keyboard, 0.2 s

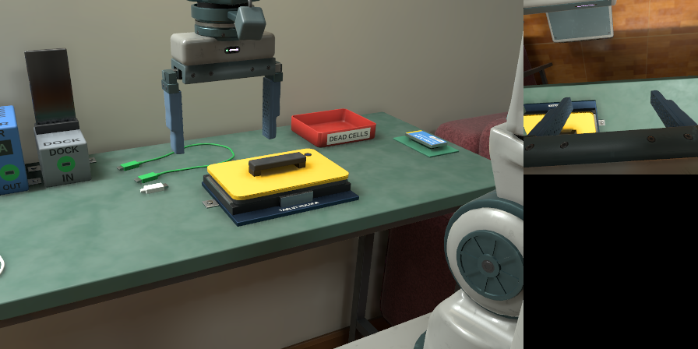R -42 220 608, 0 100 0, -89 0 -45, 110. Base. Camera 409, 1 41 91, 100 -1 0

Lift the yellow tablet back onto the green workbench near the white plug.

B 12 0 0.0
